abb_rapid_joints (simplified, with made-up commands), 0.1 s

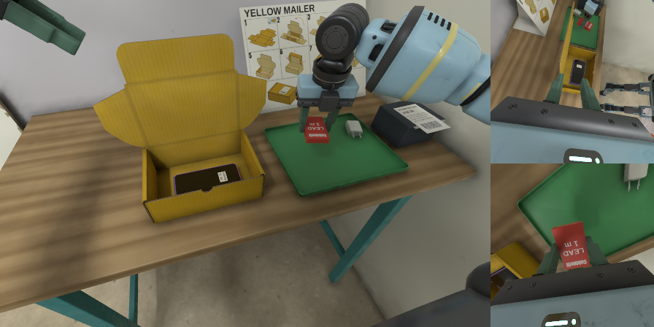R joints 118 47 -79 88 83 -97 58, 589 -310 919, 8 -3 -100, -31 -95 1, 49. L joints 126 24 -57 56 111 -95 -48, 630 111 1138, 0 -70 -71, -100 0 1, 32. Torso joints 353. Base. Head -17 46. Camera 209 -23 1255, 66 -20 -72, -29 -96 0
T_ROB_R: MoveAbsJ [118.1,47.1,-78.6,87.7,83.3,-97.1,57.8], v10, fine, tool0;
T_ROB_R: g_MoveTo 49.4;
T_ROB_L: MoveAbsJ [126.3,23.6,-56.6,56.4,111.0,-94.9,-47.5], v10, fine, tool0;
T_ROB_L: g_MoveTo 32.1;
Set_torso [353.0];
Set_base [0.0,0.0,0.0];
Set_head [-16.9,46.0];

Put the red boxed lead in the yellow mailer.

T_ROB_R: MoveAbsJ [118.3,44.4,-77.2,93.6,84.6,-98.9,63.0], v400, fine, tool0;
T_ROB_R: g_MoveTo 46.6;
Set_base [0.0,0.1,0.0];
Set_head [-16.8,46.0];
